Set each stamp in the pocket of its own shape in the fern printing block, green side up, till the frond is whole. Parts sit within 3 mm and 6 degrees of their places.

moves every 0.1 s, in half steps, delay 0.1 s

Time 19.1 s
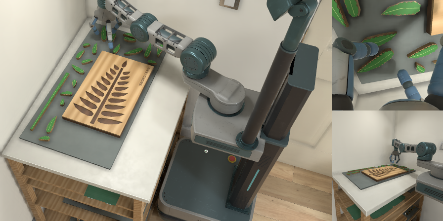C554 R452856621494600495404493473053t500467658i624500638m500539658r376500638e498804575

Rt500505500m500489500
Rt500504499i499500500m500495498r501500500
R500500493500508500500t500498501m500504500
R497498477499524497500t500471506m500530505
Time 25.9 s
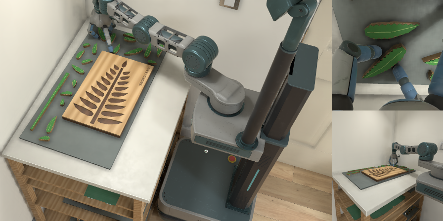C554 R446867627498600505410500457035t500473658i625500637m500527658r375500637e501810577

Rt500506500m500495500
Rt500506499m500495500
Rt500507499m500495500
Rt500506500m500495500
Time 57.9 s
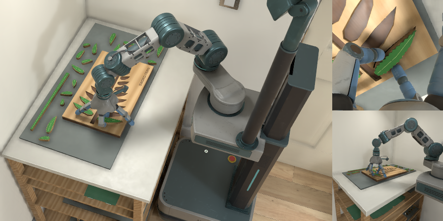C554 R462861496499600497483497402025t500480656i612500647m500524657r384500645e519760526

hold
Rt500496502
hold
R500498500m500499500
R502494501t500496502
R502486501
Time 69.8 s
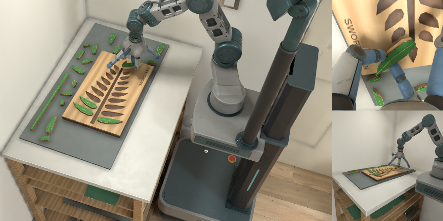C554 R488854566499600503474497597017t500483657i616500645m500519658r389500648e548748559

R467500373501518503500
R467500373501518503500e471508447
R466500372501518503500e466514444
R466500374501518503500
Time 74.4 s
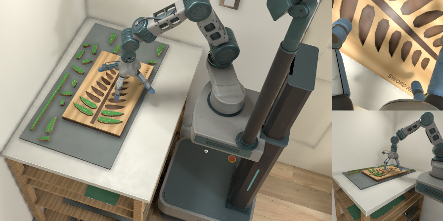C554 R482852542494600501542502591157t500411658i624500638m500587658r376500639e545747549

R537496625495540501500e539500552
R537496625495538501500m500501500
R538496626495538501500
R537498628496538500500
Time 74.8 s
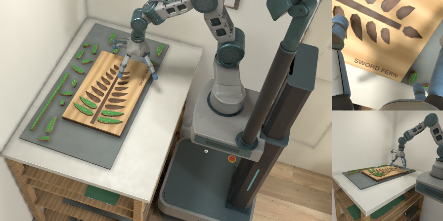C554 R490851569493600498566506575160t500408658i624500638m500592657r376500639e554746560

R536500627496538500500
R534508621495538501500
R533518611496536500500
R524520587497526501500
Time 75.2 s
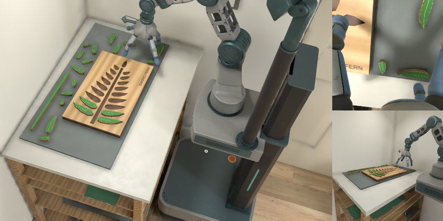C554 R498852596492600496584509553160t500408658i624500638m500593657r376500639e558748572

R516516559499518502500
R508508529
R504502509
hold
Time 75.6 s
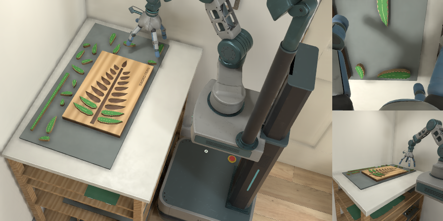C554 R502855609491599495591510540160t500408658i624500638m500593657r376500639e558751579

hold
R499508490
R498514485e498506496
R499514495e499510502
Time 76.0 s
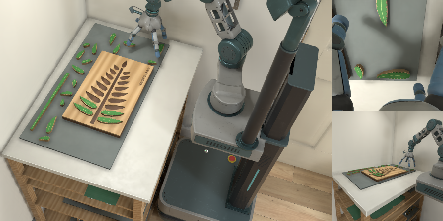C554 R502856609491599496591510540160t500408658i624500638m500593657r376500639e558751578

R503512511
R504524512
R501534505
R500532500
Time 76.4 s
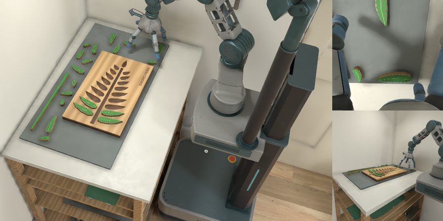C554 R502860609491599496591510540160t500408658i624500638m500593657r376500639e557753580

R498524499
R491512495
R482504491
R473500486
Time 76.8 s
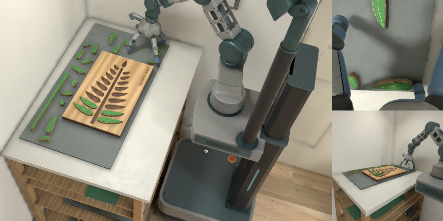C554 R501865609491599496591510540160t500408658i624500638m500593657r376500639e555755581

R468500483
R470500484
R475500487
R488498493
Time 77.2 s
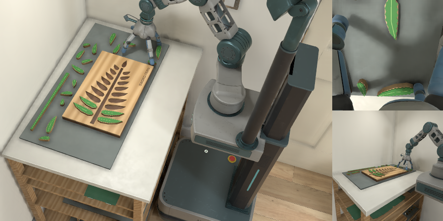C554 R495865606491599496591510540160t500408658i624500638m500593657r376500639e550756580

R498494499
R502482501
R502472501
R500460500
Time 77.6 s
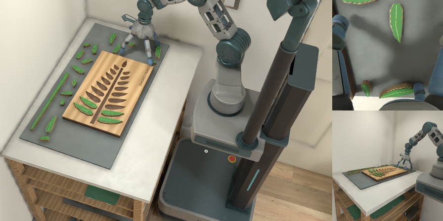C554 R494863605491599496591510540160t500408658i624500638m500593657r376500639e550756579

R504458498501502498500t500505500m500494500
R521468492500508496500t500511500m500488500
R545486480500516493500t500511500m500488500
R571496471502526489500t500511500m500489500e544476473
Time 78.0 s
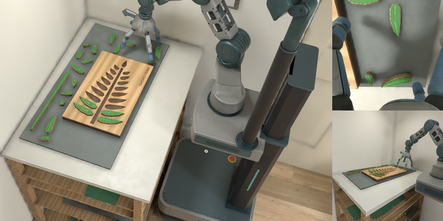C554 R496855605492600497592509538154t500414658i624500638m500587658r376500638e554752577

R587500464503532488500t500511500m500489500e554478469
R577504469503528490500t500510500m500489500e542478474
R552506480502520492500t500510500m500489500e524486484
R522506490t500510500m500489500
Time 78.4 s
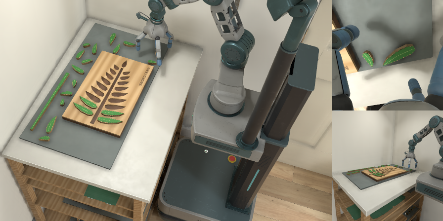C554 R512855598498600500598502519125t500428658i624500638m500573658r376500638e563747571

R508502495t500510500m500489500
Rt500511500m500489500
Rt500511500m500489500
Rt500512500m500488500
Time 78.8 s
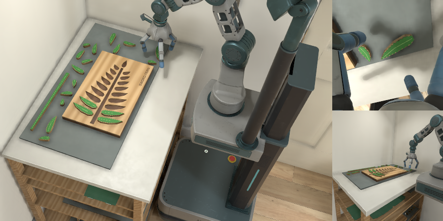C554 R515856597500600500599500515096t500443658i624500638m500558658r376500638e564746570

Rt500512499m500488499
Rt500513499m500488499
Rt500513500m500488500
Rt500512500m500488500
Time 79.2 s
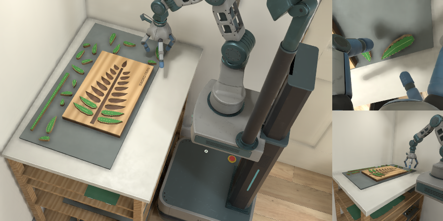C554 R515856597500600500599500515070t500457657i624500638m500545657r376500638e564746570

Rt500512500m500488500
Rt500511500m500488500
Rt500505500m500489500
Rt500504500m500495500
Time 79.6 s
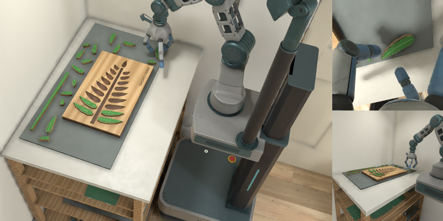C554 R515856597500600500599500515036t500474658i624500638m500529657r376500638e564746570

Rt500501500m500499500
R502502501500502500500t500506498i499500501m500494497r501500501
R502510504500506500500t500502499i500500499m500497499r500500499
R502520508500512500500t500504498i498500502m500493497r502500501
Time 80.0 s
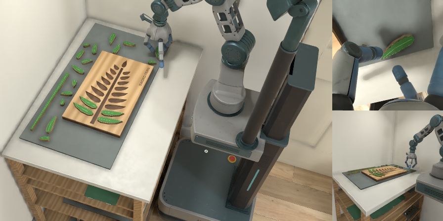C554 R515856597500600500599500515029t500477657i624500638m500525657r376500639e564746570

R503518514500510500500t500503499i493500506m500493498r507500506
R503512518t500502499m500496498
R504524512500502500500t500496502i503500497m500505503r497500498
R502542504m500506503
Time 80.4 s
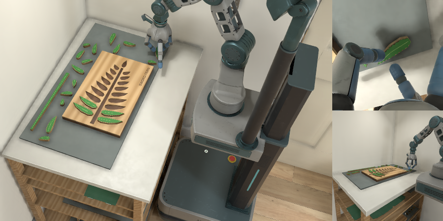C554 R515859600500600500600500509018t500481655i618500643m500518654r382500643e563747572

R500538500
R500522500i502500498
R500508500
hold
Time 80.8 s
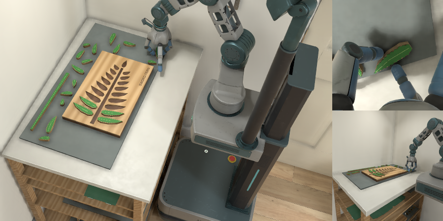C554 R516866600501600500600500508027t500477657i624500638m500523657r377500639e559750574

hold
Rt500505500m500496500
hold
Rt500505500m500496500
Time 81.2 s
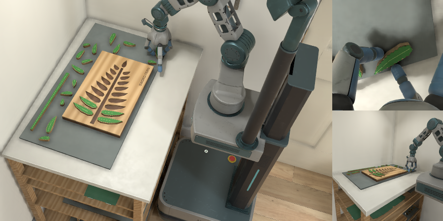C554 R516867600500600500600500508023t500479658i624500638m500522657r376500639e559750574

Rt500505500m500496500
Rt500501500m500498500
Rt500503498i498500502m500496498r501500501
R500496500i496500504r503500503
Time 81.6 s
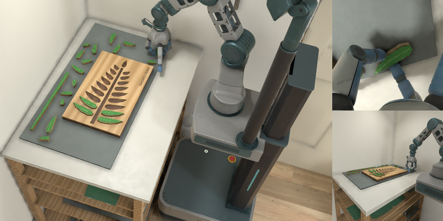C554 R516867600500600500600500508018t500482658i624500638m500519658r377500639e559750574

R500488500t500504498i495500505m500494497r504500504
R500474500i493500505m500494498r504500504
R500462500i496500503r503500503
R500456500i497500503
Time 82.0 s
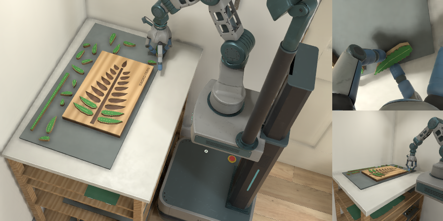C554 R516863600500600500600500508017t500483657i617500644m500519657r381500642e561749574

R500460500i495500503r502500501
R500470500
Ri498500502r502500501
Ri499500501r505500504
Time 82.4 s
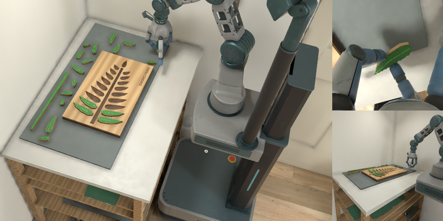C554 R516855600500600500600500508017t500483657i612500647m500519658r383500644e564746571

hold
hold
R489498479500488500500
R477494453502476501500r500500499
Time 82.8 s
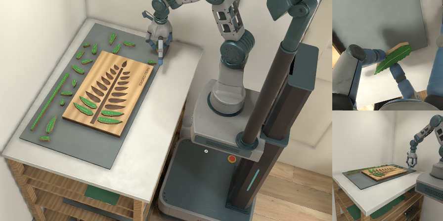C554 R516855600500600500600500509017t500483657i612500648m500519658r388500648e564746571

R461492425503462499500
R453492408503452499500t500503499r501500500
R447496398503448499500e477502460
R447500395500446500500e475506464
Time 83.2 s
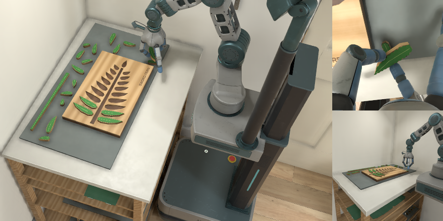C554 R507854584500600502593499538017t500482657i612500648m500519658r388500647e561744565

R450500397500446500500e468502464
R447500398501446498500
R447500395503446499500
R447500395503446499500
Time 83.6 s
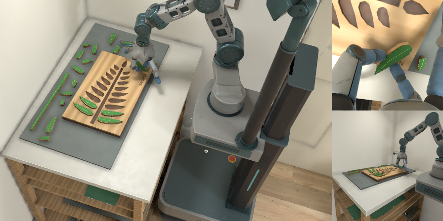C554 R496854562500600503570498571017t500482657i612500648m500519658r389500648e554745557

R448500396500446500500
R447502398501448498500
R447500398503448499500
R448500396503446499500
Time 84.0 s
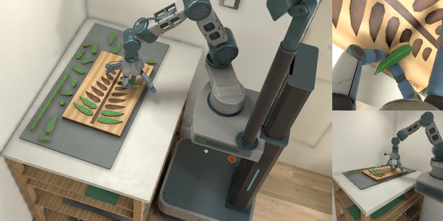C554 R485854540500600504537496593017t500482657i612500648m500519658r389500648e544746548

R449504399501448498500
R454508407501452498500e452524452
R464508429501462498500e463522461
R478506452502474501500e475516471
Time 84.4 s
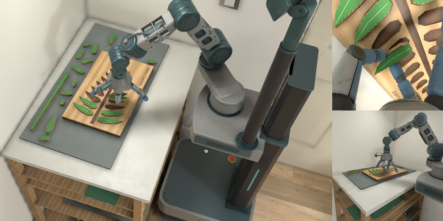C554 R473855518499600506498494600017t500482657i612500648m500519658r389500648e531751535

R488504477
R495500492499496502500
hold
hold
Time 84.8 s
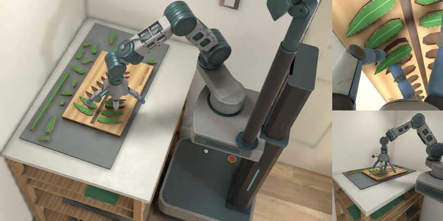C554 R472856515498600506493494600017t500482657i612500648m500519658r389500648e529752533

hold
hold
R502514501
R502526501497500501500
R500524500
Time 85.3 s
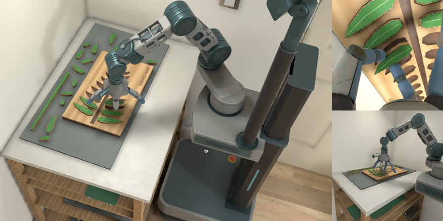C554 R472858515498600506493494600017t500482657i612500648m500519658r389500648e529753533

R499514502
R500510500
hold
R500504500
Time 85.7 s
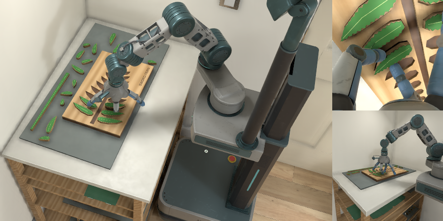C554 R472861515498600505493495600017t500482657i612500648m500519658r389500648e528754533

Rt500502500m500495498
Rt500501500m500498499
R501502503t500498500m500501500
Rt500496500m500503500
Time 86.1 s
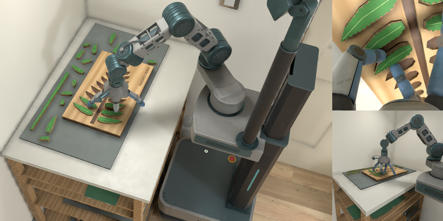C554 R472861515498600504493495600017t500483657i612500648m500519658r389500648e528754533

hold
hold
hold
R500498500t500498501
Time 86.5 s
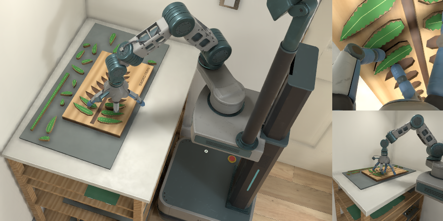C554 R472861515498600505493495600022t500481657i612500648m500522658r389500648e528754533

R500492500t500497501
R500484500
R500480500t500499500i505500496r495500496
R500486500i509500493r492500494
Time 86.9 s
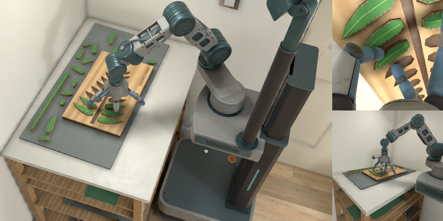C554 R472859515498600505493495600025t500478658i612500648m500522658r389500648e528753534

Ri509500493m500499500r492500495
Ri507500494r495500496
Ri505500496r495500496
R497500498t500498500m500502500
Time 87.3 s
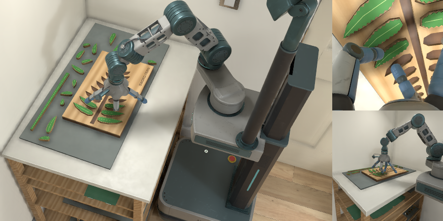C554 R472858515498600505493495600025t500478658i622500640m500522658r379500641e529752534

R481494493500490500500r497500497
R459486487501476498500
R429484478501460498500
R408486470501448498500
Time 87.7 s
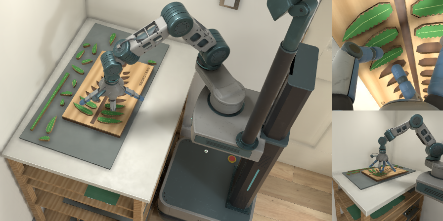C554 R466856513498600505481495598028t500476658i624500638m500524658r376500638e526753533

R398492468501442498500
R398496468501442498500
R398498468501442498500
R399498467500442500500
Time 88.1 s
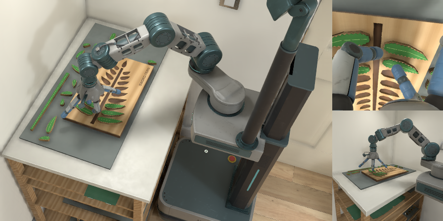C554 R445854507499600504442496582029t500476658i624500638m500524658r376500638e511761526

R399498467500442500500
R398500468502442501500
R399506469502444501500
R408512470502448501500
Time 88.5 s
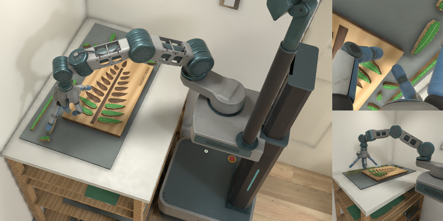C554 R423854500498600504413497550029t500476658i624500638m500524658r376500638e494773517

R427514477502460501500
R452512483502472501500
R476506493502486501500
R492502498
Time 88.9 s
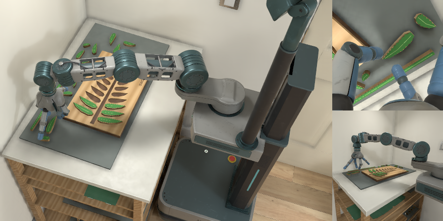C554 R410856495498600503403498525029t500476658i624500638m500524658r376500638e482788505

hold
hold
R493518500
R486536503
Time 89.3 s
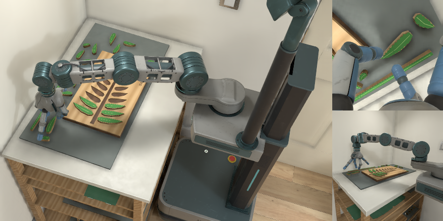C554 R409856495498600504403497524029t500476658i624500638m500524658r376500638e482789503

R490546501
R496542500
R500530504
R499518502
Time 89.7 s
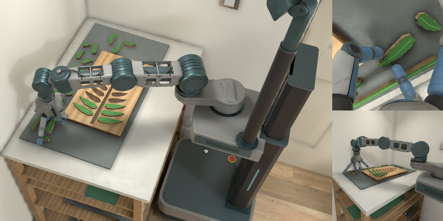C554 R408865496498600504403497525029t500476658i624500638m500524658r376500638e480795502

R499508497499500502500
hold
hold
Rt500505500m500494499
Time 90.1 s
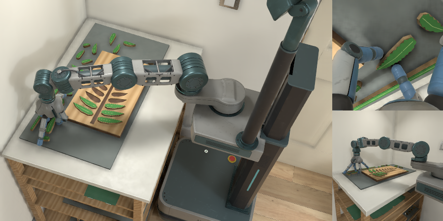C554 R408867496497600504403496525028t500476657i624500638m500524658r376500638e480795503

hold
Rt500505500m500494500
Rt500505500m500495500
Rt500505500m500495500
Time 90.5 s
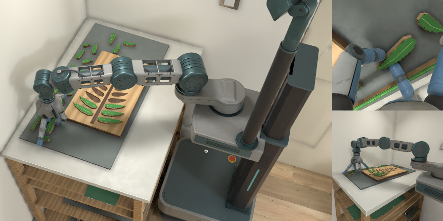C554 R407867496497600504403496525017t500482658i624500638m500518658r376500638e480795503

Rt500501499m500499499
Rt500503498i499500501m500494497r503500502
Rt500504497i495500504m500493496r507500506
Rt500504498i494500506
